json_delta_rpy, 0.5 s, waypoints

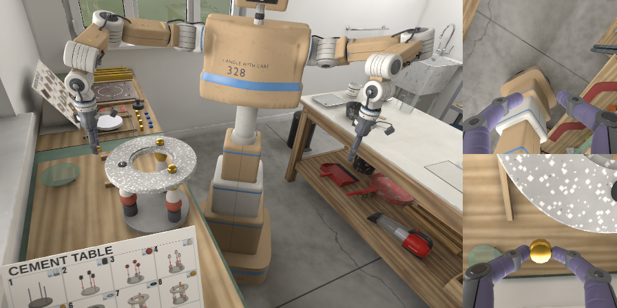R 424 -500 1065, 1 0 -100, 91 42 1, 23, tips 0 -19 145, 0 20 146. L 332 378 1102, 0 0 -100, 90 -43 0, 42, tips 0 29 146, 0 -29 146. Base. Camera 1157 -24 1634, -81 -2 -59, -9 99 8

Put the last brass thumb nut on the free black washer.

{"right": {"position": {"x": 37.5, "y": 88.6, "z": 34.0}, "rotation": {"roll": -0.1, "pitch": 0.5, "yaw": 12.2}, "grip": 0.07, "thumb": {"thumb_x": 0.0, "thumb_y": 20.4, "thumb_z": -8.8}, "index": {"index_x": 0.0, "index_y": -29.6, "index_z": -13.6}}, "left": {"position": {"x": 0.3, "y": 0.9, "z": -0.2}, "rotation": {"roll": -0.1, "pitch": 0.0, "yaw": 0.0}, "grip": 0.34, "thumb": {"thumb_x": 0.0, "thumb_y": 0.2, "thumb_z": 0.0}, "index": {"index_x": 0.0, "index_y": -0.1, "index_z": -0.1}}, "base": {"forward": -0.1, "left": -0.1, "turn_left": 0.0}}
